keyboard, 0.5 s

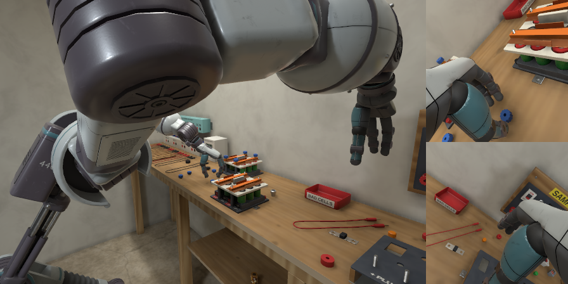R 376 152 551, 0 100 0, 78 0 62, 119, tips 21 -14 152, 30 130 154, 6 130 155. L -14 410 1149, 1 100 0, -100 1 -9, 40, tips 21 -27 153, 34 -87 155, 9 -88 155. Base. Camera 464, -1 20 98, 100 3 0

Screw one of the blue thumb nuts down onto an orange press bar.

L> d2 f23 s3 q1 j1 x1
